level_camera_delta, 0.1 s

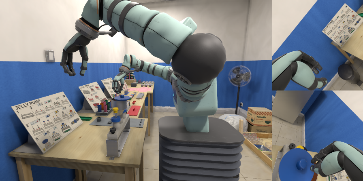R -103 156 822, 0 100 0, -74 0 -67, 1, tips 11 33 104, 19 47 106, 3 46 105. L -182 21 445, -1 100 0, 97 1 -24, 20, tips 12 -23 104, 17 -56 106, 3 -55 105. Base. Camera 467, 0 18 98, 100 2 0

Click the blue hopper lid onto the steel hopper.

R508499495500500500532t500483500i500516499m501516500 L500500500500500500499t500500500m500499500
